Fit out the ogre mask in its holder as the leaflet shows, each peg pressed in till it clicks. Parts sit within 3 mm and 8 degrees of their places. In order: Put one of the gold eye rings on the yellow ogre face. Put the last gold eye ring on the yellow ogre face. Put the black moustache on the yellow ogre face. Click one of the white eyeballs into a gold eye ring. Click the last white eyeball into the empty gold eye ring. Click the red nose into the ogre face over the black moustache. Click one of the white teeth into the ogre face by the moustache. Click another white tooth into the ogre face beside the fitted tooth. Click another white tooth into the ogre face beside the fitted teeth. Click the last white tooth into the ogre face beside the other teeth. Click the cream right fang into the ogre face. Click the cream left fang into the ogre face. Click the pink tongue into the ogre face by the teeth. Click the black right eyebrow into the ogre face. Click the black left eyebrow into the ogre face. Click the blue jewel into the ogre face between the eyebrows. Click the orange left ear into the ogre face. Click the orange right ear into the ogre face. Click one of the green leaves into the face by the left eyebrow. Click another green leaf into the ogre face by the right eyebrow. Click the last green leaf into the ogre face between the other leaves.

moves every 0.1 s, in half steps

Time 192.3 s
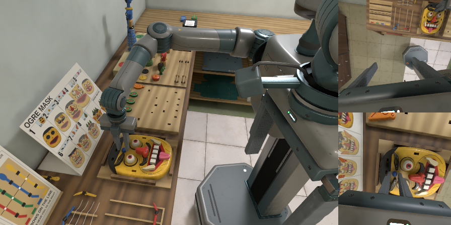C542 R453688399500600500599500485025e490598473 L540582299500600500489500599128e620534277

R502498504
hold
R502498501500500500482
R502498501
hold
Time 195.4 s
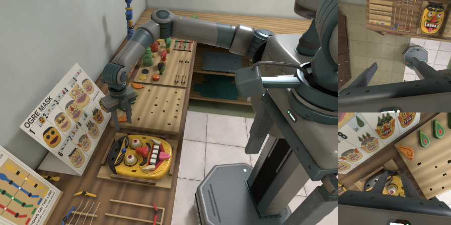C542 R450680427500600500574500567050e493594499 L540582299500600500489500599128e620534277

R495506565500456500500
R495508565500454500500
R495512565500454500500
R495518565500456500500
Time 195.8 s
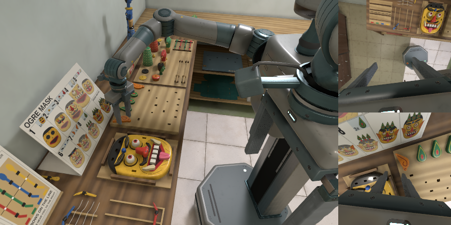C542 R449682438500600499553501585050e495596508 L540582299500600500489500599128e620534277

R495522562500456500500
R496528555502456501500e508516526
R496530548502454501500e509514525
R499532534502454501500
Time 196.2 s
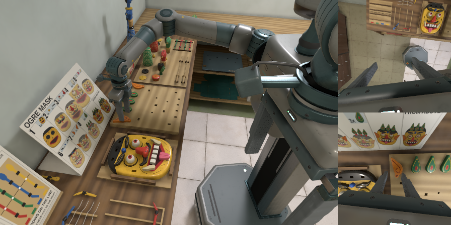C542 R448686447500600500532500595050e497598514 L540582300500600500489500599128e620534277

R500528526500456500500
R502524514500456500500
R499516507500458500500
R500508503500470500500
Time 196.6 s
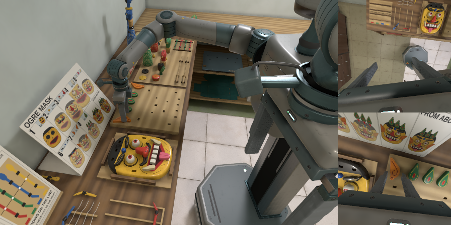C542 R447691451500600500502500600050e498601516 L540582300500600500489500599128e620534277

hold
hold
hold
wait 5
R502508501
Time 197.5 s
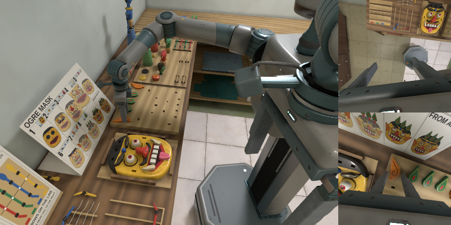C542 R447692451500600500495500600050e498602516 L540582300500600500489500599128e620534277

R500516503500500500493
R502522504
R502518504
R503510502
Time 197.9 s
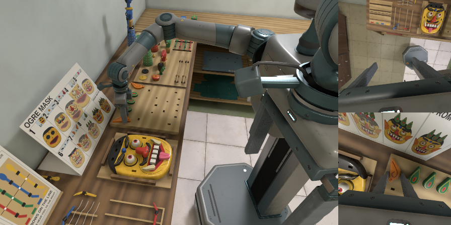C542 R447695451500600500495500600043e498604516 L540582300500600500489500599128e620534277

hold
hold
R502500501500500500495
hold
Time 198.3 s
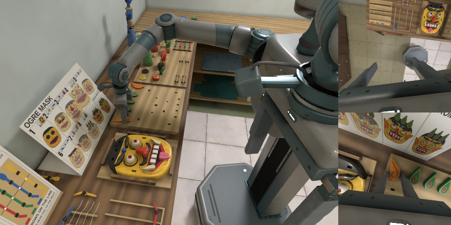C542 R447695451500600500495500600039e498604516 L540582300500600500489500599128e620534277

hold
hold
R502500501500500500490
R502500501500500500490
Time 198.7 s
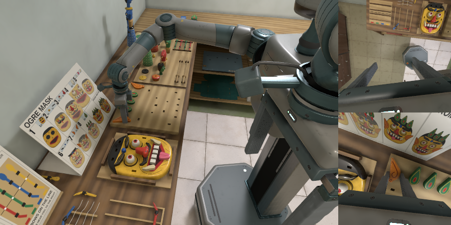C542 R447696451500600500495500600037e498604515 L540582300500600500489500599128e620534277

R502500501500500500490
R502500501500500500490
R502500501500500500490
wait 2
R502488501
R503474500
R502450497
R507432488
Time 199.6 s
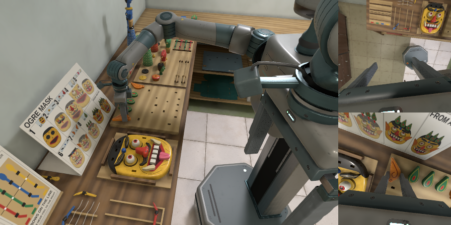C542 R447691450500600500495500600037e498602516 L540582300500600500489500599128e620534277

R512422461
R521424430e486454453
R527436400
R533450382
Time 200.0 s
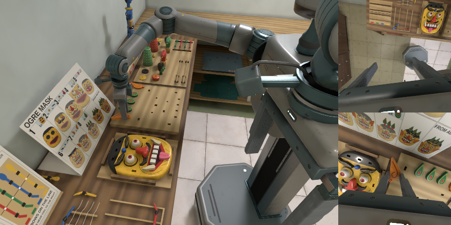C542 R451678438500600500495500600037e496595510 L540582300500600500489500599128e620534277

R536468371
R536480369
R536490369
R536496369
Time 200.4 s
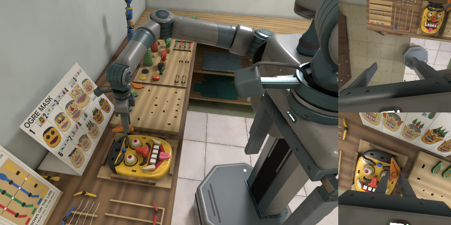C542 R456675418500600501495499600037e492592493 L540582299500600500489500599128e620534277

R536498369e487500383
R537498367
R537498367
R538504370
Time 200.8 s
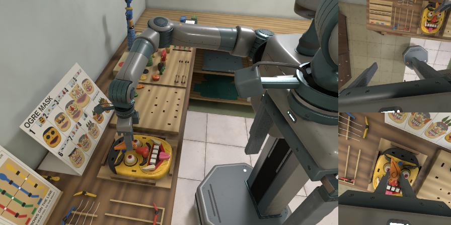C542 R463675392501600501495499600037e491592473 L540582299500600500489500599128e620534277

R536516379
R532532393
R522550426
R512558461
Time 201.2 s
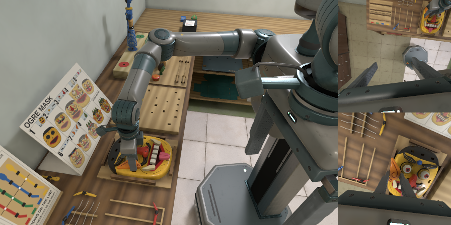C542 R468680375501600501495499600037e492597455 L540582299500600500489500599128e620534277

R505552486
R501536498
R502518501
hold
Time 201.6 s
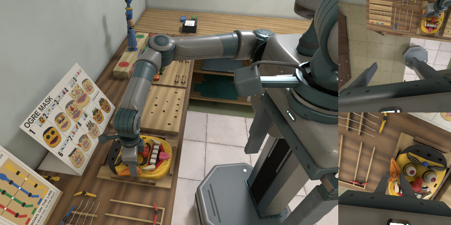C542 R468688373500600500495500600037e492602453 L540582300500600500489500599128e620534277

R503500502
hold
hold
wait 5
R502500504
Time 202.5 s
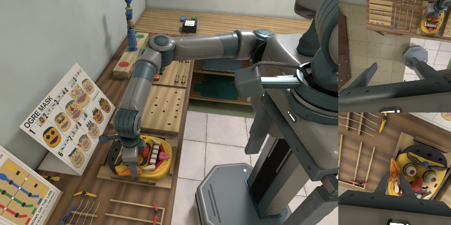C542 R468688373500600500495500600037e492602453 L540582299500600500489500599128e620534277

R502504504
R502508504
R502510501
hold
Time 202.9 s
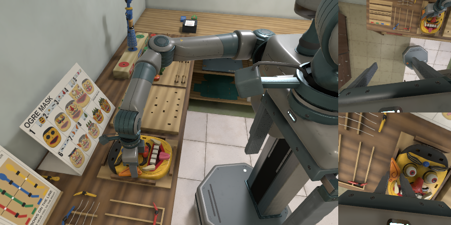C542 R468690374500600500495500600037e492603453 L540582299500600500489500599128e620534277

hold
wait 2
R502504504
R502508504
R503508502
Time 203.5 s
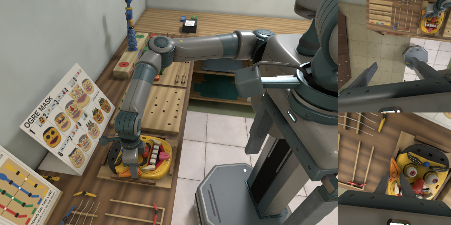C542 R468691374500600500495500600037e492604453 L540582299500600500489500599128e620534277

R502504501500500500510
R502502501500500500504
R502498501
R502488501
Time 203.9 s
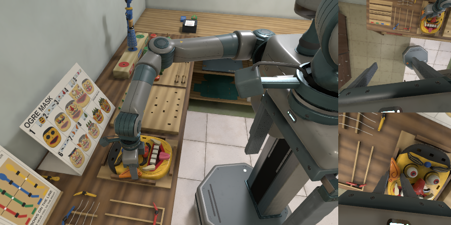C542 R468692373500600500495500600041e492604453 L540582299500600500489500599128e620534277

R502478501
R502476504
R502482504
R496492512
